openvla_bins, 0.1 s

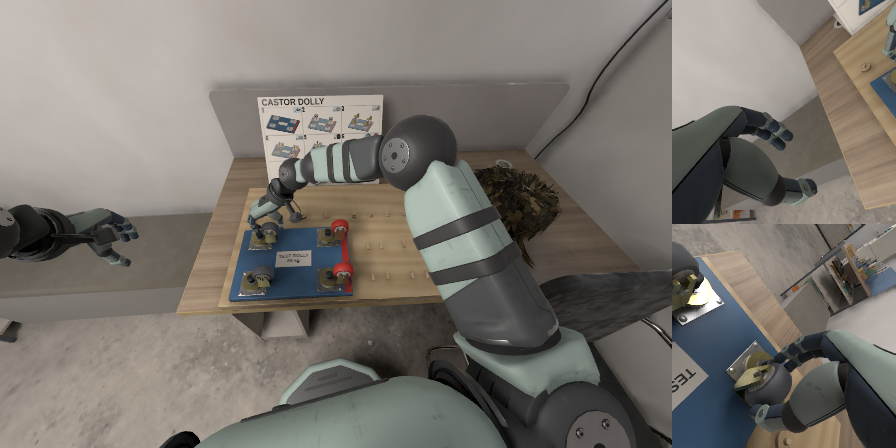R -188 9 629, 0 60 80, -100 6 -5, 48, tips 13 8 104, 21 69 106, 5 70 105, -8 36 47. L -375 42 400, 0 61 79, 39 73 -56, 45, tips 12 -10 105, 19 -68 105, 5 -68 106, -8 -34 55. Base. Camera 594, 0 -61 -79

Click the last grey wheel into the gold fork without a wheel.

130 123 121 128 128 128 190 128 128 128 128 128 128 128 128 128 128 127 130 128 128 128 128 128 128 142 128 128 128 128 128 128 128 128 128 128 128 128 128 128 128
